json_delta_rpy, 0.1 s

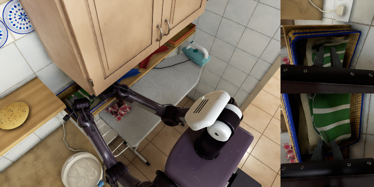R 720 -12 1193, 60 12 -79, 80 0 60, 21. L 730 122 1193, 60 -4 -80, 80 0 60, 16. Base. Camera 55 301 2140, 40 -42 -81, -74 -68 -2

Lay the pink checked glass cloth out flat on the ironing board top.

{"right": {"grip": 0.22}, "left": {"position": {"x": -0.3, "y": -0.2, "z": 0.6}, "grip": 0.19}}
